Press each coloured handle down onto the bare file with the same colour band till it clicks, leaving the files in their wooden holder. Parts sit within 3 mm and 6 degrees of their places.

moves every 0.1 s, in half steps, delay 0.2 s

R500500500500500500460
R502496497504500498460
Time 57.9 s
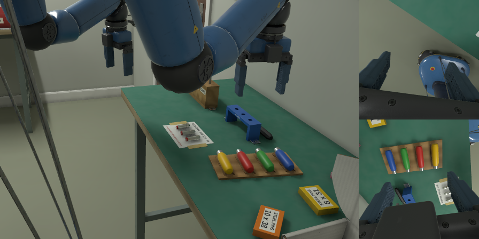C525 R553573448501600502402501478094e504538388 L458591532503600503567500425094e420544460

R508488491507500493460
R517478482512500489500
R523466472517500485500
R531454461518502483464
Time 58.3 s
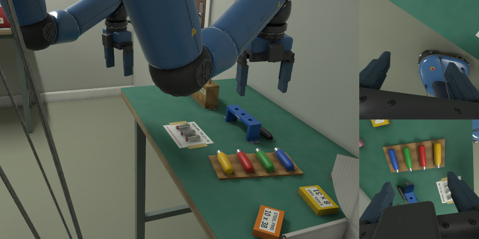C525 R555570446506600508403507479080e503539384 L458591532503600503566500425094e420544460

R539444452517502482500
R543440447517502482500
R544440445517502485500
R542442448516502487500
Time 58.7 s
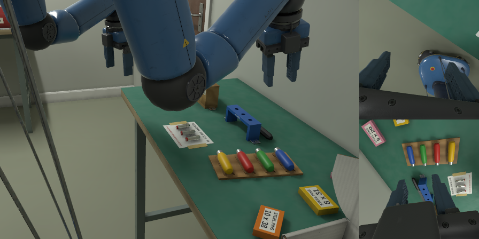C525 R563558436519596521404523482044e501542377 L458591532503600503567500425094e420544460

R538446453513502487500
R531456461511500491500
R523466470507500493500
R512480482
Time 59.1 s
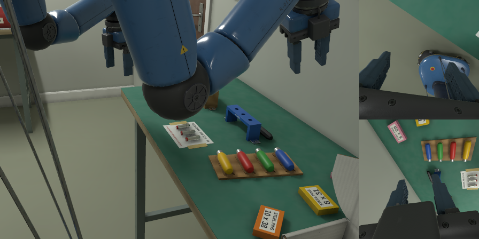C525 R571547426528591532407534486044e503543372 L458591532503600503567500425094e420544460

R503492495501500498500
hold
R500500500
hold
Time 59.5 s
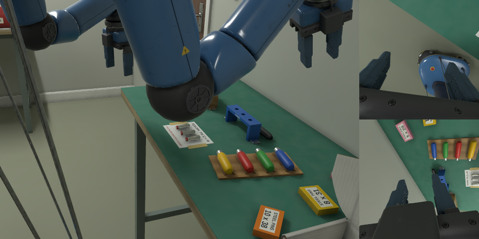C525 R573544423530589533408536487044e503543371 L458591532503600503567500425094e420544460

B501504501
B505514504
B510527507
B514540510
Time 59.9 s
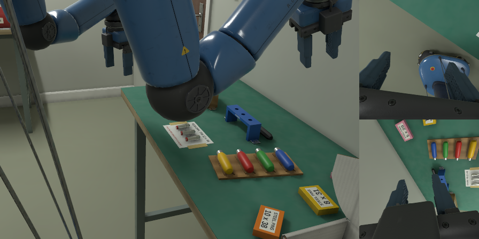C525 R572544425529589534408536486044e503543374 L456590534503600503567501426094e419544462

B517549513
B519554515
B520555515
B519552514
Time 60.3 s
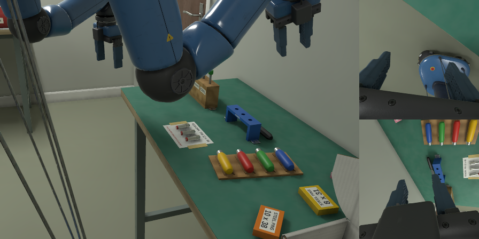C525 R562544452528590535408536483044e495543397 L442591556503600503570500428094e408544482

B516546512
B512536509
B508524506
B504511504
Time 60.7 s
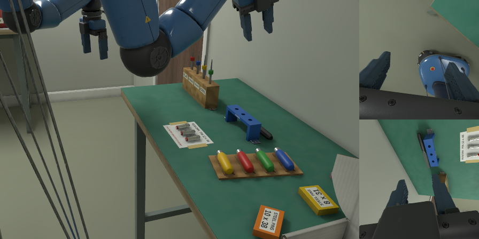C525 R551544479527590535409536479044e486543421 L427591578503600503572500431094e396544502

L503494492
hold
hold
hold
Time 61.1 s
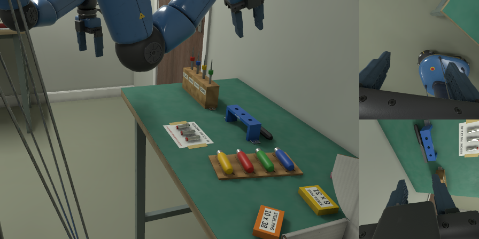C525 R550544481527590536409536479044e485543424 L425591579503600503573500431094e394544505

hold
hold
hold
hold
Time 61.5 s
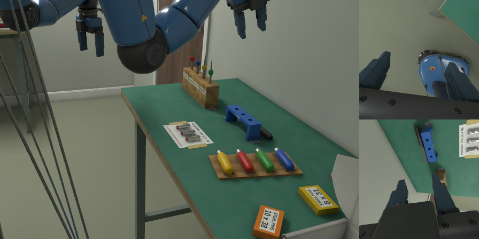C525 R550544482527590536409536479044e485543424 L425591580503600503573500431094e394544504

hold
hold
R501504498 L500502500
R499512502e500512500 L499512502e500512500
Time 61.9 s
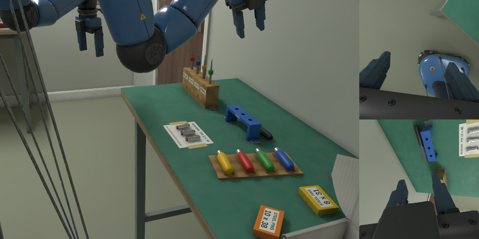C525 R550544481527589536409536479044e485543424 L425591580503600503573500431094e394544505

R498522503e502524501 L499524502e500526500
R499530502e502534501 L500534500e500536500
R500538500e500538500 L500540500e500538500
R501548498e495542497 L501548498e498540499
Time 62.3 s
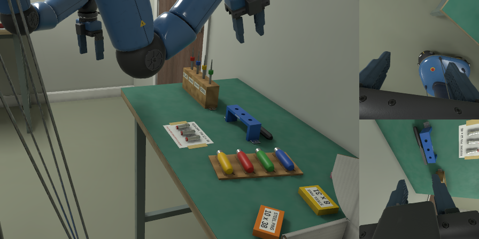C525 R550549482527590536409536479044e485547424 L425596580503600503573500431094e394549505

R501548498e495542497 L501546498e498540499
R500542500e498540499 L498540499e500540500
R500538500e500540500 L497538501e500540500
R498538499e500540500 L500540500e500540500
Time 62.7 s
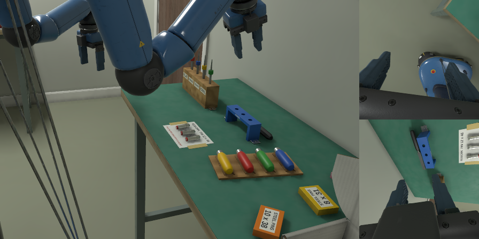C525 R550559482527589536409536479044e484557423 L425606580503600503573500431094e394558504

R500538500e500540500 L500540500e500540500
R500540500e500540500 L500540500e500540500
R500538500e500540500 L500538500e500540500
R500540500e500540500 L500538500e500540500
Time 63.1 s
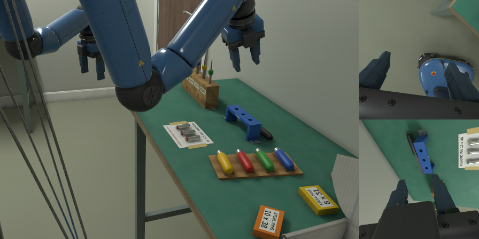C525 R550568482527589536409536479044e484566423 L425616580503600503573500431094e394567504

R500540500e500540500 L500538500e500540500
R498540499e500540500 L498540499e500540500
R498536499e502540501 L498536499e500540500
R500538500e502540501 L500538500e500540500
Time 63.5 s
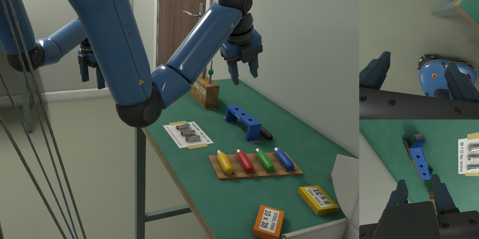C525 R550579482527590536409536479044e484575423 L425626580503600503573500431094e394576504

R500540500e500540500 L500542500e500540500
R500540500e500540500 L500540500e500540500
R500538500e500540500 L500538500e500540500
R500538500e502540501 L500538500e500540500
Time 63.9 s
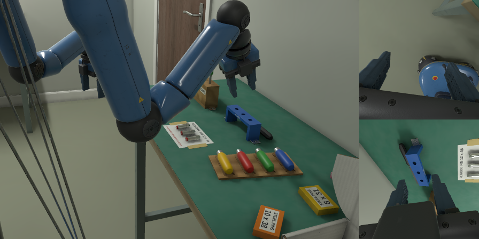C525 R550587482527590536409536479044e484584423 L425633580503600503573500431094e394585504

R500534500e503540502 L500534500e500540500
R500528500e507538504 L500528500e502540501
R500518500e505526503 L500518500e500528500
hold
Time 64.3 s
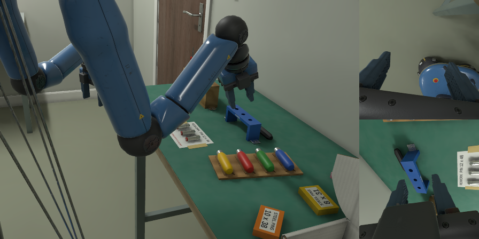C525 R550594482527589536409536479044e485593424 L425641580503600503573500431094e394594505

hold
hold
hold
hold
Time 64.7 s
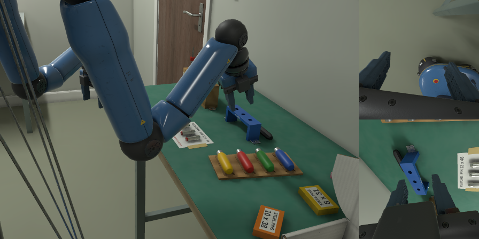C525 R550595482527589536409536479044e485594424 L425642580503600503573500431094e394595505

R501506484503500502500
R504510465507502504500
R504514447509504508500
R505522436511504512500
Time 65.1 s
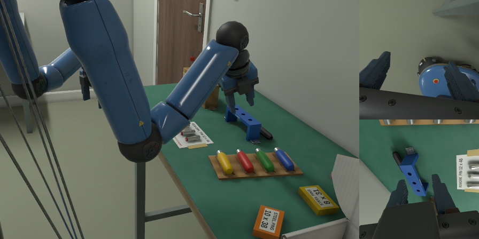C525 R550596478525589538408535480044e484594421 L425642580503600503573500431094e394595505

R507530428514504514500
R506534427514504514500
R506538434512504515500
R505540446510504514500
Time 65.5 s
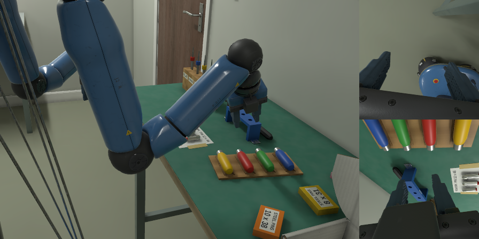C525 R551602463517587546405527486044e479596413 L425642580503600503573500431094e394595505

R502536461508504510500
R502528475506502506500
R501516488
hold
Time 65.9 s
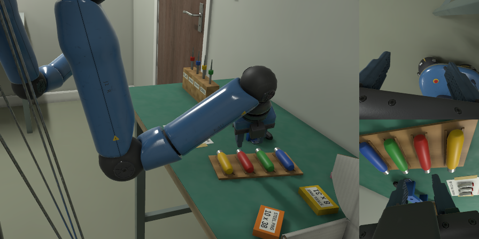C525 R552610453512585552402519490044e476597409 L425642580503600503573500431094e394595505

hold
hold
hold
R498512506497498508500
R497526512496496514500
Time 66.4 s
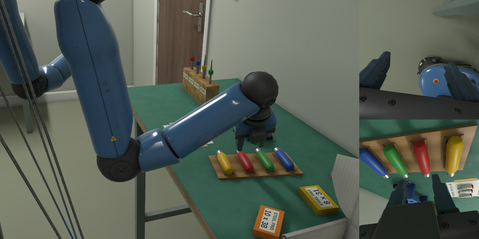C525 R552611453511585552402519490044e476597409 L425642580503600503573500431094e394595505

R496538517492496519500
R495546518490494522500
R496546514492494516500
R496538507496496509500
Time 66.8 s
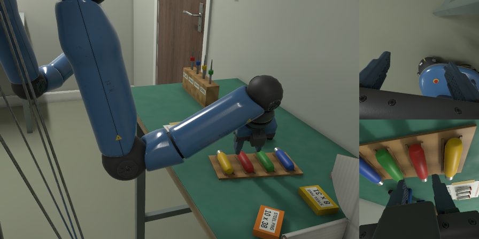C525 R552617456500588548401507487044e481596411 L425642580503600503573500431094e394595505

R496520502
hold
hold
R500498500500500500460
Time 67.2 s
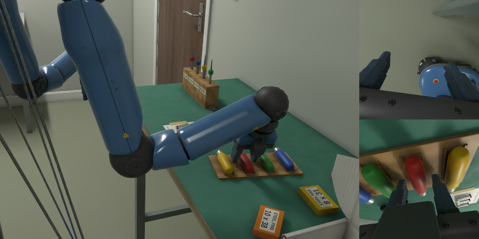C525 R551624457493589545401500484044e481596412 L425642580503600503573500431094e394595505

R500500500499500502460
R500500500500500500460
hold
R500498500500500500469
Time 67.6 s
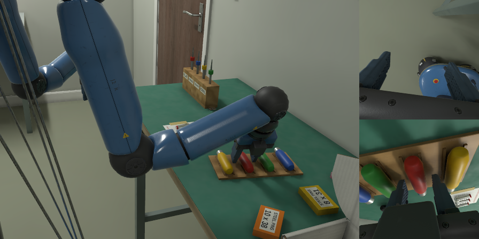C525 R551624457492589545401500484039e482596412 L425642580503600503573500431094e394595505

hold
R500500500
hold
hold
